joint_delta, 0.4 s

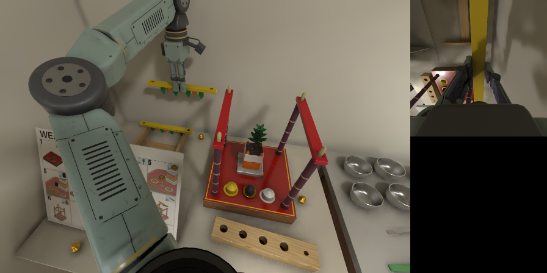R joints -27 116 87 64 68 104 77, 815 -81 1038, -1 1 -100, 89 -46 -1, 23. Torso joints 612. Base. Head -14 44. Camera 236 -20 1345, 69 -18 -70, -25 -97 0

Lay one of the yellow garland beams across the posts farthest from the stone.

R615545491445475545415492 B500500500
